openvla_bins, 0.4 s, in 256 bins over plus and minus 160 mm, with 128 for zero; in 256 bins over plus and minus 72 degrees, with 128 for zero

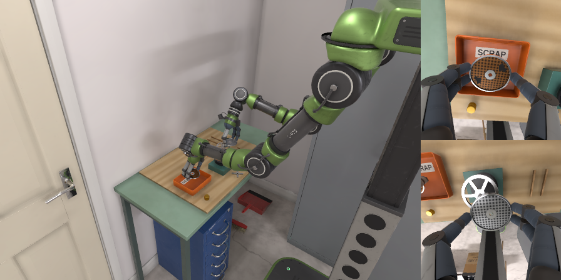R 102 4 1423, -2 85 53, 61 -41 68, 67, tips 0 -42 145, 12 42 147, -12 41 147. L -86 157 1362, -18 76 62, 60 -41 68, 67, tips 0 42 145, 12 -41 147, -12 -42 147. Base. Camera 1795, 2 -85 -53

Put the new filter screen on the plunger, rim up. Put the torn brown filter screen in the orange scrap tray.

107 129 130 128 128 128 105 128 128 128 128 128 128 128 128 128 128 152 142 128 129 128 106 128 128 128 128 128 128 128 128 128 128 128 128
